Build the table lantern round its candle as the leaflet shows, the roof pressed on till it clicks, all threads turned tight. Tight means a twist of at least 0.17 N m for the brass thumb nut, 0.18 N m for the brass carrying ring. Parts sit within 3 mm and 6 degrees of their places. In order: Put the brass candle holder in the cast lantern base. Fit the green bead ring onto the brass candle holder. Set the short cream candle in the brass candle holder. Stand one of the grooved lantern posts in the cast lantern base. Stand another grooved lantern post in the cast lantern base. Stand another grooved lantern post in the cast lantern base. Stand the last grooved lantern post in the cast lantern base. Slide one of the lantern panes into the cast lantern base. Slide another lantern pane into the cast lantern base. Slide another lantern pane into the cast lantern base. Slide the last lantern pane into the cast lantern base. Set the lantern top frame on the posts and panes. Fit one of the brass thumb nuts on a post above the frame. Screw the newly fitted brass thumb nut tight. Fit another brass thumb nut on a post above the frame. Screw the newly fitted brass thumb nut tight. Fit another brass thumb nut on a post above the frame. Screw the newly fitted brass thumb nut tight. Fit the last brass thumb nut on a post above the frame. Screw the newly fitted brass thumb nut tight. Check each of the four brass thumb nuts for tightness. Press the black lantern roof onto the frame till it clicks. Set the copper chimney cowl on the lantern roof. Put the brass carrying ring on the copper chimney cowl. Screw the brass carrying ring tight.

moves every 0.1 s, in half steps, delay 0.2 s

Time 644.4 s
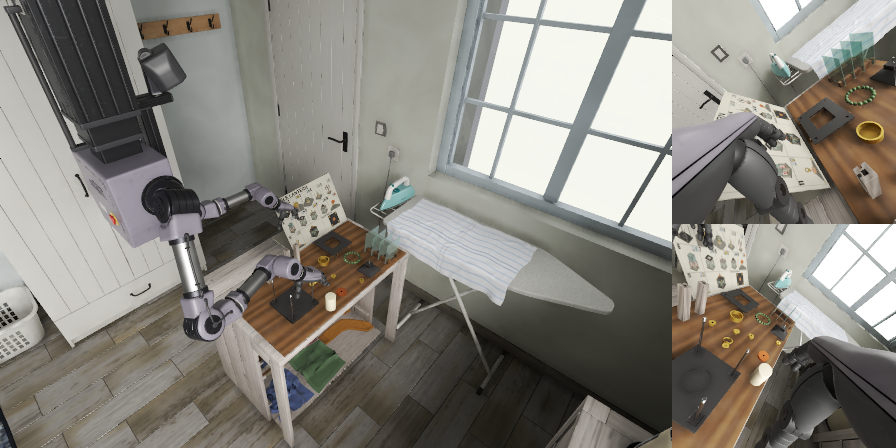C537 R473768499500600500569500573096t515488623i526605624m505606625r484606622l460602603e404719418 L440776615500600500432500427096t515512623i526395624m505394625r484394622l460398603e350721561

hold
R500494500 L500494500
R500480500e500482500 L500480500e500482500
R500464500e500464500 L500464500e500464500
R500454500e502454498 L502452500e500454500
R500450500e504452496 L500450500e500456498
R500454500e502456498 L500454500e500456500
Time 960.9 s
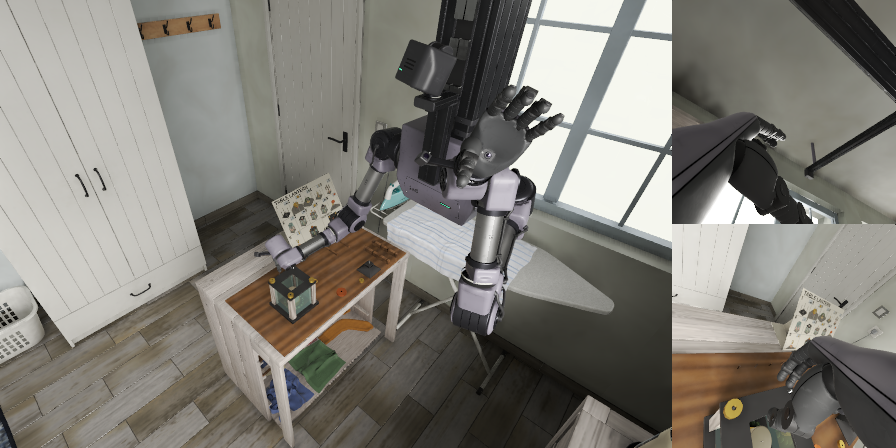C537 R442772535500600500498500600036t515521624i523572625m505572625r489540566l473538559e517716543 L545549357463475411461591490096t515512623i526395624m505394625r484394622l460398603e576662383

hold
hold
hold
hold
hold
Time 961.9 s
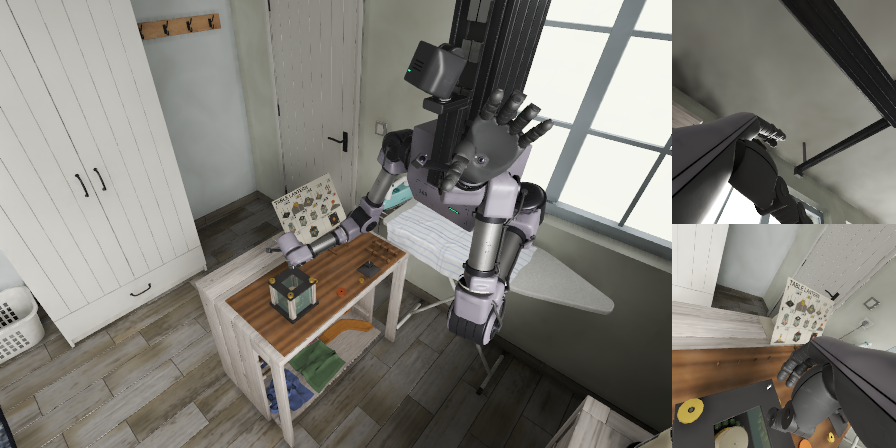C537 R453773540500600500501500600036t515521624i523572625m505572625r489540566l473538559e529717544 L541549354457475413460591493096t515512623i526395624m505394625r484394622l460398603e573662378

R613550534500460500500
R615552534500458500500
R615554532500458500500
R615554534498458500500
R615552534498458500500
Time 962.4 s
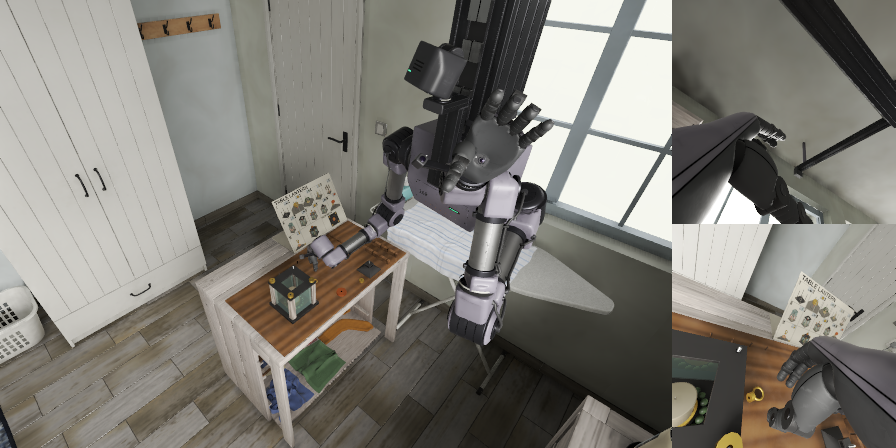C537 R478785547500600500469500595036t515521624i523572625m505572625r489540566l473538559e558718557 L541549354457475413460592493096t515512623i526395624m505394625r484394622l460398603e574662378

R617552536500456500500
R615554532500458502500
R617554532498458502500
R615556534498460500500
R593560528498466500500
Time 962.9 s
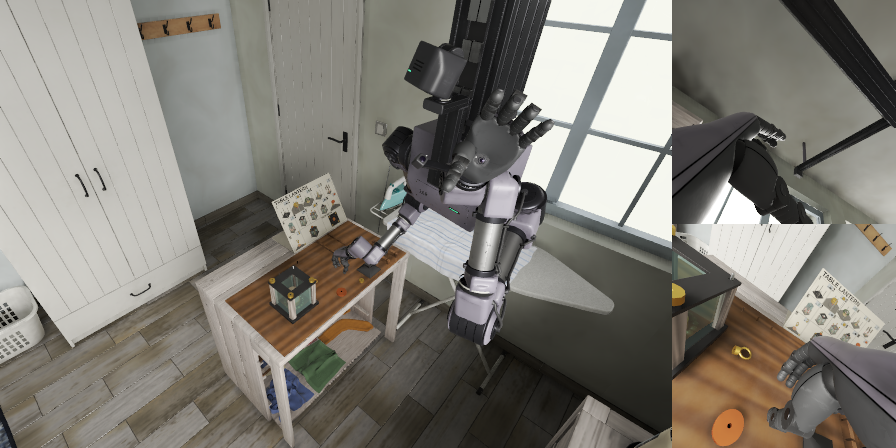C537 R508798556500600501435499576036t515521624i523572625m505572625r489540566l473538559e587708568 L541549354457475413460592493096t515512623i526395624m505394625r484394622l460398603e574662378

R566564519498474500500
R538554511498486500500
R514538506
R502520502
hold
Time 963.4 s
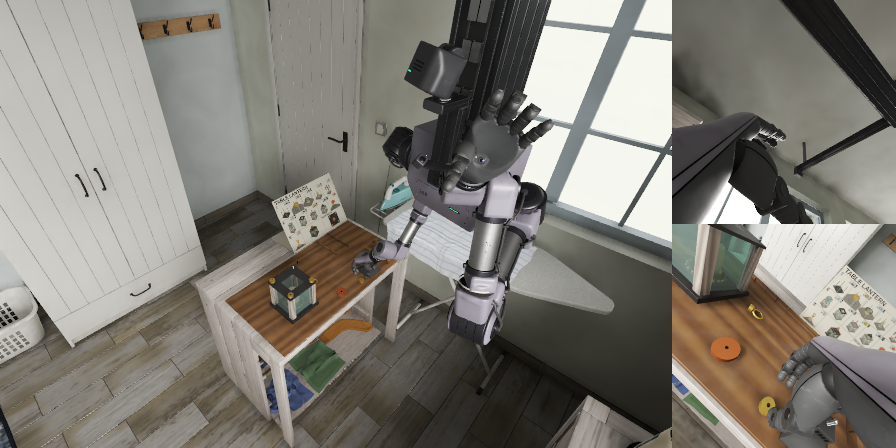C537 R530814563500600500417500555036t515521624i523572625m505572625r489540566l473538559e594702572 L541549354457475413460592493096t515512623i526395624m505394625r484394622l460398603e573662378

hold
R498500500500498500500
hold
hold
R500506500
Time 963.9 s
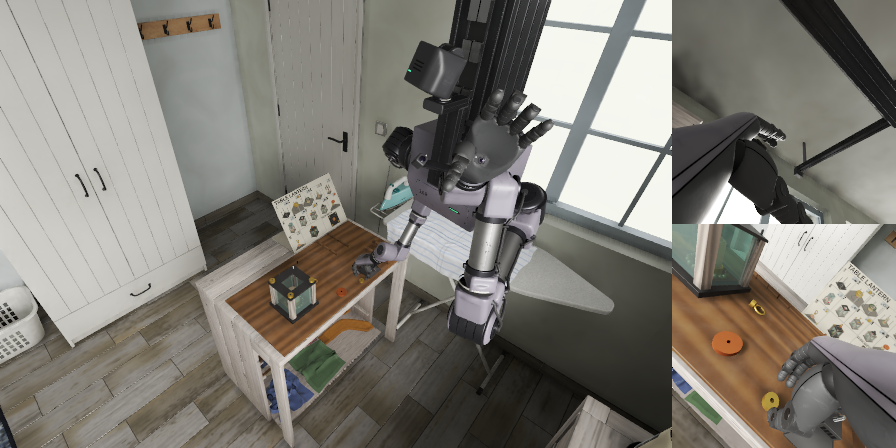C537 R530816563500600500417500555036t515521624i523572625m505572625r489540566l473538559e593703571 L541549354457475413460591493096t515512623i526395624m505394625r484394622l460398603e574662378

R500514500
R498526500
R498532500
R500526500500500498500
R500516500
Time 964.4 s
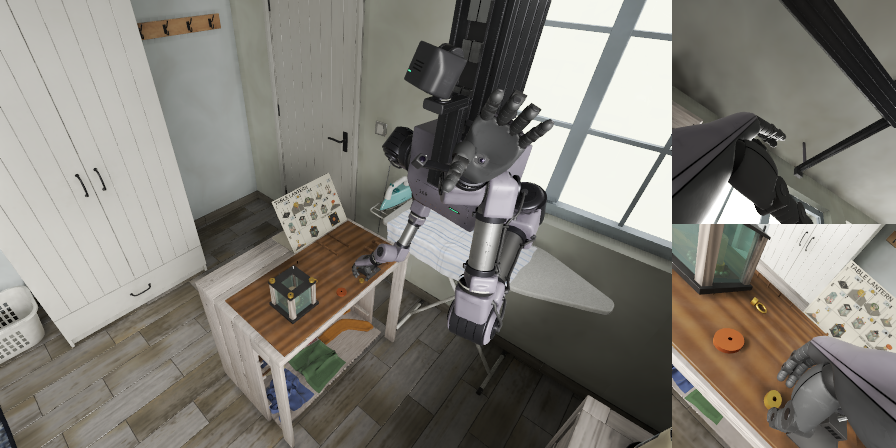C537 R530819563500600500416500555036t515521624i523572625m505572625r489540566l473538559e591705570 L541549354457475413460592493096t515512623i526395624m505394625r484394622l460398603e574662378

R500508500
hold
R500500500
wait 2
Rt500503500i500497500m500497500
Rt500504500i500496500m500495500
Rt500504500i500496500
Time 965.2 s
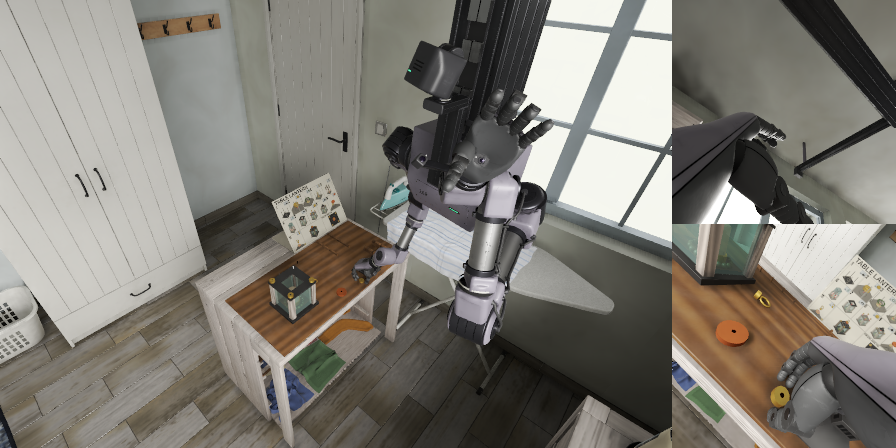C537 R530823563501600500416500555036t515521624i523572625m505572625r489540566l473538559e588707569 L541549354457475413460591493096t515512623i526395624m505394625r484394622l460398603e574662378

Rt500504500i500496500m500495500
Rt500503500i500496500m500495500
Rt500503500i500496500m500495500
Rt500503500i500496500m500495500
Rt500504500i500496500m500495500
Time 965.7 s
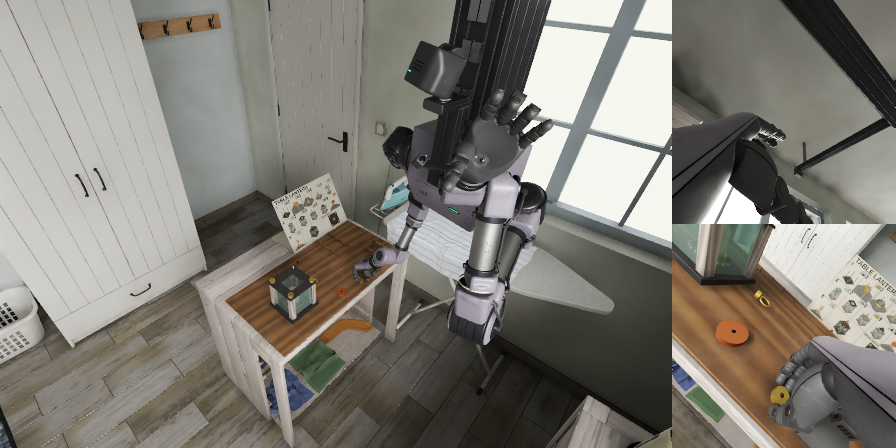C537 R530823563501600500416500555024t515527624i522566625m505564625r489540566l473538559e588707569 L541549354457475413460592493096t515512623i526395624m505394625r484394622l460398603e574662378

Rt500499500i500496500m500499500
Ri500496500m500501500
Ri500495500
Rt500505499i500499500m500497499
Rt501513498i500497499m500493498r500500498l500500498
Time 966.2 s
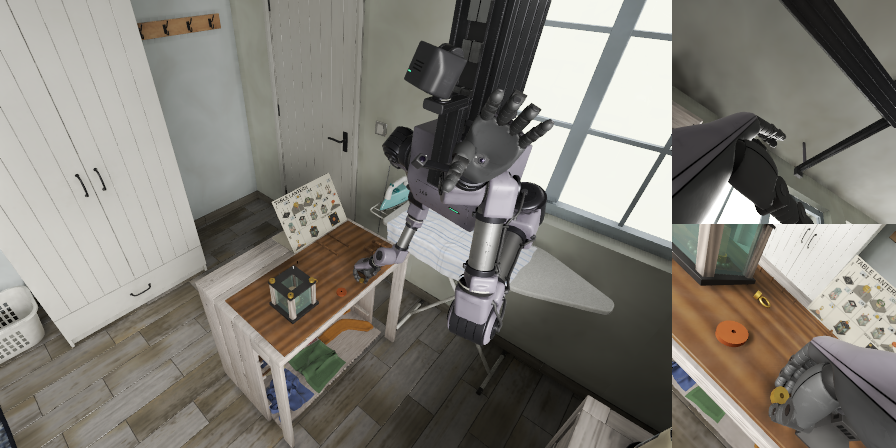C537 R530823563501600500416500555021t515526624i522561625m505562626r489540566l473538559e588707569 L541549354457475413460591493096t515512623i526395624m505394625r484394622l460398603e574662378

Rm500494498r500500497
R500494500t501512497i500496498m500495498l500500497
R500482500t501513496i500494498m500493497r500500497
R496462500t501514496i499493498m500492497r500500497l500500498
R488438498500496500500l500500498
